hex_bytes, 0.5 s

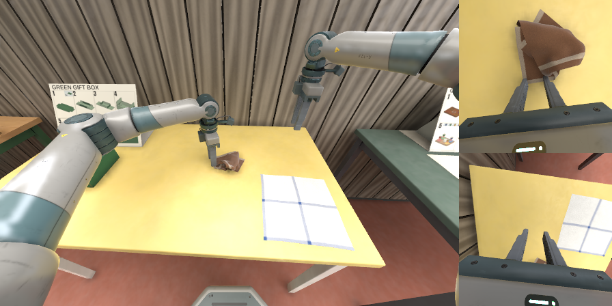R 269 324 542, 0 100 0, -8 0 -100, 38. L -79 491 505, 0 100 0, 31 0 -95, 40. Base. Head 0 41. Camera 505, 0 66 75, 100 0 0

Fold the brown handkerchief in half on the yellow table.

800800800800800800B407F97FD81F800800800C0F800800800800800
